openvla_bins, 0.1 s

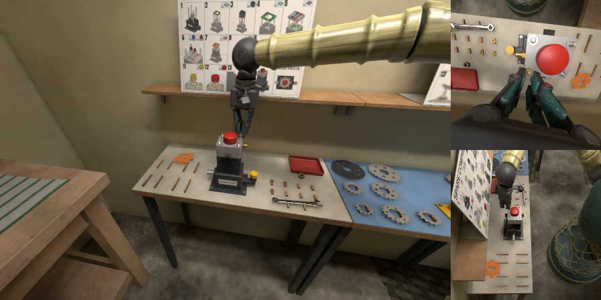R 60 -72 604, 0 82 57, -93 -21 30, 12. Camera 509, 0 -82 -57

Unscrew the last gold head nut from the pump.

127 128 128 127 123 124 1
